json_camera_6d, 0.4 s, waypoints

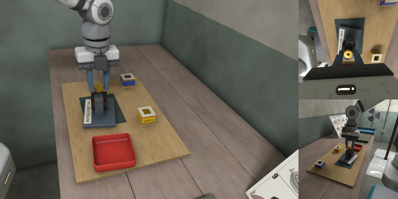R -151 -37 664, -10 82 56, 91 -16 39, 33. Camera 1305, 10 -82 -56
{"arm": {"position": [-0.151, -0.037, 0.664], "rotation": [-0.408, -0.546, 0.732, 0.908, -0.158, 0.388], "gripper": 0.033}}

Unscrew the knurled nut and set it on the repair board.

{"arm": {"position": [-0.150, -0.037, 0.663], "rotation": [0.425, -0.470, 0.773, 0.900, 0.311, -0.306], "gripper": 0.033}}
